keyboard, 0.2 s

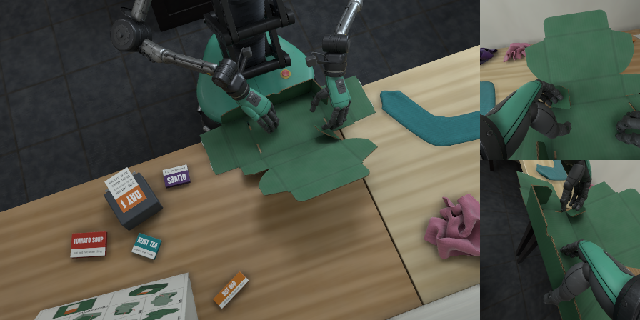R -18 1358 651, -6 100 3, 89 7 -46, 96, tips 16 -8 123, 21 104 125, 4 106 125, -13 107 122, -28 104 102. L 166 1320 618, -42 87 -26, -54 0 84, 51, tips 15 -13 124, 21 -79 125, 4 -80 125, -12 -81 121, -28 -83 109. Base. Camera 2180, -5 94 35, 100 5 0

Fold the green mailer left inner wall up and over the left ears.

R> x13 L> d10 r6 w13 k1 q2 j2
